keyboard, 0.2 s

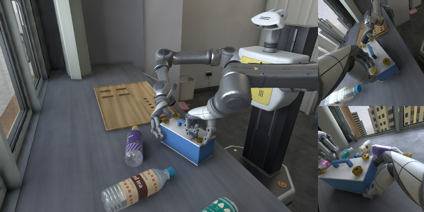R 49 481 755, 53 58 -62, -76 0 -65, 85, tips 10 0 134, 26 105 137, 8 98 136, -11 46 60. L 137 413 610, -1 100 1, 64 2 -76, 30, tips 15 -27 134, 25 -73 136, 7 -74 135, -11 -45 68. Base. Camera 521, 0 43 90, 100 0 0

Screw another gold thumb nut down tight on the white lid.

R> x15 L> x2 ring 0 0 1
